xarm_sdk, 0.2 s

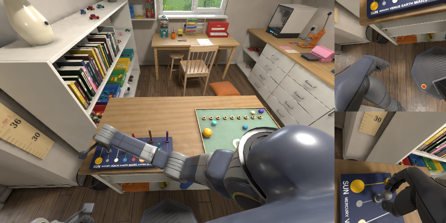R 533 126 97, 0 0 -100, 90 45 0, 24, tips 15 26 125, 24 65 126, 6 65 126, -10 42 58, -22 41 52. L 187 215 135, -52 -9 -85, -84 -14 53, 96, tips 15 12 123, 21 -106 124, 4 -106 125, -13 -107 122, -28 -104 102. Base. Head -26 48. Camera 103 -34 729, 60 -30 -74, -45 -90 0
right.set_servo_cartesian([533.3, 125.9, 97.2, -180.0, 0.2, 116.5])
right.set_gripper_position(214)
right.move_thumb(15.0, 25.6, 124.8)
right.move_index(24.2, 65.0, 125.9)
right.move_middle(6.1, 64.5, 125.6)
right.move_ring(-10.5, 42.1, 57.8)
right.move_little(-22.0, 41.3, 52.5)
left.set_servo_cartesian([187.2, 214.6, 135.4, 148.0, -0.2, -80.1])
left.set_gripper_position(850)
left.move_thumb(15.0, 12.0, 123.1)
left.move_index(21.1, -105.7, 124.2)
left.move_middle(4.0, -106.2, 125.3)
left.move_ring(-12.5, -106.9, 121.5)
left.move_little(-28.1, -104.4, 102.2)
base.move(0.0, 0.0, 0.0)
head.move(-26.4, 48.0)

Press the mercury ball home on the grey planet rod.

right.set_servo_cartesian([533.8, 125.6, 98.5, -180.0, 0.2, 116.5])
right.set_gripper_position(211)
right.move_thumb(15.0, 27.7, 124.9)
right.move_index(24.1, 66.4, 125.9)
right.move_middle(6.1, 65.6, 125.6)
right.move_ring(-9.4, 40.2, 61.8)
right.move_little(-21.0, 39.3, 57.5)
left.set_servo_cartesian([187.3, 214.7, 135.4, 148.0, -0.1, -80.1])
base.move(-0.1, -0.2, 0.0)
head.move(-26.4, 47.9)
